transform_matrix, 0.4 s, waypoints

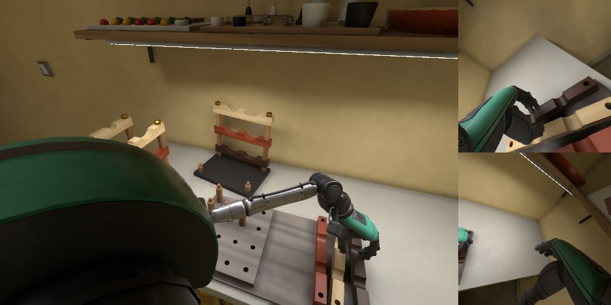R 464 -93 423, 0 0 -100, 100 0 0, 96, tips 15 -12 123, 21 106 124, 4 106 125, -13 107 122, -28 104 102. L 520 173 70, 2 -3 -100, -62 78 -3, 28, tips 15 -25 124, 23 -68 125, 6 -68 125, -10 -40 66, -21 -40 59. Base. Head 56 33. Camera 58 73 616, 47 69 -55, 82 -57 -1
right matrix: 0.000 1.000 -0.001 0.464 1.000 0.000 0.001 -0.093 0.001 -0.001 -1.000 0.423; gripper: 0.096; thumb: 0.015 -0.012 0.123; index: 0.021 0.106 0.124; middle: 0.004 0.106 0.125; ring: -0.013 0.107 0.122; little: -0.028 0.104 0.102
left matrix: -0.785 -0.619 0.019 0.520 -0.619 0.785 -0.028 0.173 0.002 -0.033 -0.999 0.070; gripper: 0.028; thumb: 0.015 -0.025 0.124; index: 0.023 -0.068 0.125; middle: 0.006 -0.068 0.125; ring: -0.010 -0.040 0.066; little: -0.021 -0.040 0.059
base: 0.000 0.000 0.000
head: 0.969 0.570

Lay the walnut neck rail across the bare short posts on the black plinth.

right matrix: 0.000 1.000 -0.001 0.464 1.000 0.000 0.002 -0.092 0.002 -0.001 -1.000 0.423
left matrix: -0.823 -0.568 0.019 0.523 -0.568 0.823 -0.028 0.144 0.000 -0.034 -0.999 0.064; thumb: 0.015 -0.024 0.124; middle: 0.006 -0.069 0.125; little: -0.021 -0.039 0.059
